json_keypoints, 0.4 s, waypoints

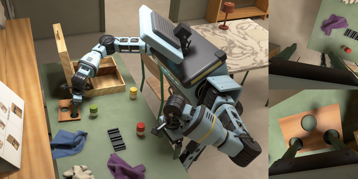R 620 -276 15, 23 -5 -97, -26 -97 -1, 98. L 400 381 284, 0 0 -100, 0 -100 0, 110. Base. Camera 888 1020 1192, -35 -70 -62, -90 43 3
{"right": {"points": [592.2, -270.7, 131.7, 634.9, -219.3, 15.9, 604.5, -333.4, 14.2]}, "left": {"points": [400.0, 381.4, 403.8, 400.4, 316.1, 284.0, 400.3, 446.1, 283.6]}, "base": [0.0, 0.0, 0.000]}

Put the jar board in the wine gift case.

{"right": {"points": [592.0, -270.7, 131.2, 629.2, -238.3, 15.1, 609.7, -313.9, 13.9]}, "left": {"points": [400.0, 381.4, 403.8, 400.3, 316.1, 284.0, 400.2, 446.1, 283.6]}, "base": [-0.2, 0.0, 0.000]}
